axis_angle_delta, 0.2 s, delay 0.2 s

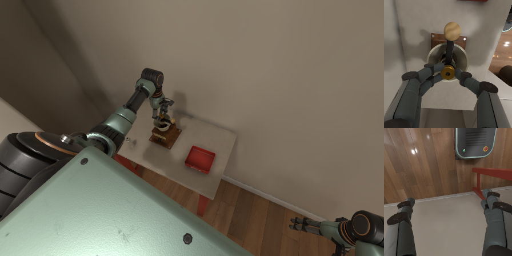R 365 -312 169, 0 0 -100, 0 100 0, 126, tips 0 -75 146, 12 74 147, -12 74 147. L 505 469 194, -1 0 -100, -99 -15 1, 17, tips 0 19 145, 12 -15 146, -12 -16 146. Base. Head 32 54. Camera 116 39 848, 50 31 -81, 52 -85 0

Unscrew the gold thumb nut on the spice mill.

right position: 0.0 0.0 0.0; rotation: 0.55 -0.83 -0.04 0.1
left position: 0.0 0.0 0.1; rotation: 0.01 -0.01 1.00 39.0; gripper: 0.1; thumb: 0.0 -3.0 -1.6; index: 0.0 2.1 -0.9; middle: 0.0 2.4 -1.1
base: 0.0 0.0 0.0
head: -0.1 0.0
